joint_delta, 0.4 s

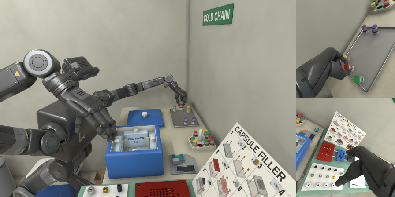R joints 22 127 34 109 121 -81 36, 378 -300 360, 0 0 -100, 100 0 0, 96, tips 15 -12 123, 21 106 124, 4 106 125, -13 107 122, -28 104 102. L joints 70 76 -41 65 93 -71 -30, 529 603 64, 0 0 -100, -98 22 0, 6, tips 15 -31 124, 16 -61 125, 6 -43 69, -10 -40 61, -21 -39 55. Torso joints 159. Base. Camera 661 -688 628, -27 89 -36, 96 27 -6

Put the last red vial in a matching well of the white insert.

R499500499501499501500500t500500500 L595458476560460430558494t501488497i502511496m500500496r500499496l500499497
